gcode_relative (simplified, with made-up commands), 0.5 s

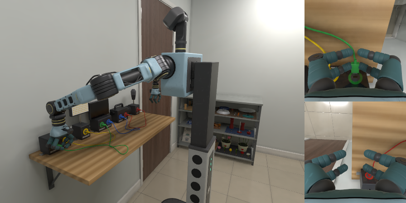R 399 -334 102, 0 -1 -100, -8 100 -1, 33, tips 19 -25 109, 19 25 110, -19 25 110, -19 -25 109. L 458 515 32, -3 0 -100, -2 100 0, 7, tips 19 12 109, 19 -12 109, -19 -14 110, -19 14 110. Base. Camera -345 1007 472, 49 -84 -22, -86 -50 0

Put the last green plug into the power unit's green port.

T1 G91 G1 X-0.5 Y0.0 Z0.2
T2 G91 G1 X12.9 Y0.0 Z0.0 A0.1 B-0.4 C0.0 S7.3
T2 M100 (middle) 0.0 1.0 -1.0
T2 M100 (ring) 0.0 -0.1 -1.0
